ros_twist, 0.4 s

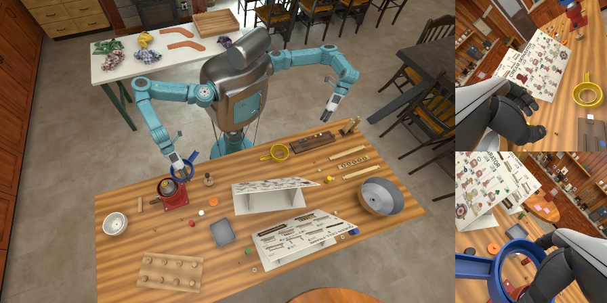R 286 -525 271, 0 1 -100, 100 -6 0, 96, tips 15 -19 119, 21 113 121, 5 109 124. L 475 262 337, 0 0 -100, -50 87 0, 28, tips 15 -26 124, 24 -68 125, 6 -68 125. Base. Camera 790 -567 1233, -42 26 -87, 56 83 -2

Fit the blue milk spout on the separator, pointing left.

right_twist: {linear: {x: -0.008, y: -0.107, z: 0.019}, angular: {x: 0.00, y: 0.01, z: -0.70}}
right_gripper: {position: 0.096}
right_thumb: {thumb_x: 0.004, thumb_y: -0.002, thumb_z: 0.000}
right_index: {index_x: -0.002, index_y: 0.000, index_z: 0.000}
right_middle: {middle_x: 0.000, middle_y: 0.000, middle_z: 0.000}
left_twist: {linear: {x: 0.000, y: 0.000, z: 0.000}, angular: {x: 0.00, y: 0.00, z: 0.00}}
left_gripper: {position: 0.028}
left_thumb: {thumb_x: 0.000, thumb_y: 0.000, thumb_z: 0.000}
left_index: {index_x: 0.000, index_y: 0.000, index_z: 0.000}
left_middle: {middle_x: 0.000, middle_y: 0.000, middle_z: 0.000}
cmd_vel: {linear: {x: 0.000, y: 0.000}, angular: {z: 0.000}}
